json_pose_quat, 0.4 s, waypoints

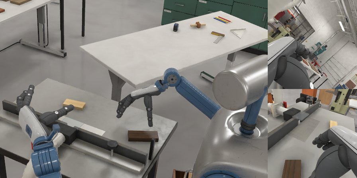R 546 -455 983, 0 42 -91, 100 6 3, 136, tips 21 -16 175, 30 149 177, 6 149 178, -18 150 173, -40 147 146. L 744 -10 1299, 5 -100 4, -97 -6 -22, 136, tips 21 15 175, 30 -148 177, 6 -149 178, -18 -150 173, -40 -147 146. Camera 116 974 2075, 26 -81 -52, -93 -35 9
{"right": {"position": [0.546, -0.455, 0.983], "rotation": [0.146, -0.669, -0.711, -0.157], "gripper": 0.136, "thumb": [0.021, -0.016, 0.175], "index": [0.030, 0.149, 0.177], "middle": [0.006, 0.149, 0.178], "ring": [-0.018, 0.150, 0.173], "little": [-0.040, 0.147, 0.146]}, "left": {"position": [0.744, -0.010, 1.299], "rotation": [0.438, 0.447, -0.528, 0.574], "gripper": 0.136, "thumb": [0.021, 0.015, 0.175], "index": [0.030, -0.148, 0.177], "middle": [0.006, -0.149, 0.178], "ring": [-0.018, -0.150, 0.173], "little": [-0.040, -0.147, 0.146]}}

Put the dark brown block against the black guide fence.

{"right": {"position": [0.492, -0.440, 1.007], "rotation": [0.201, -0.522, -0.805, -0.196], "thumb": [0.021, -0.015, 0.175], "index": [0.030, 0.148, 0.177]}, "left": {"rotation": [0.438, 0.446, -0.528, 0.575]}}
